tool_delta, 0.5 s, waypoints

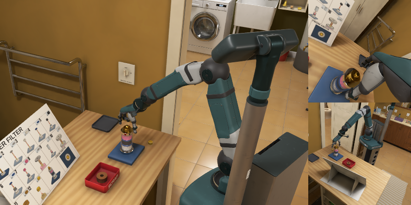R -81 862 1262, 0 100 0, -75 -1 67, 58, tips 15 -3 125, 15 96 125, 6 43 74. Base. Camera 1020, 3 50 87, 100 -5 0

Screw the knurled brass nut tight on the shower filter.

R506497500501500499497t500505500i500494500m500500500 B500500500
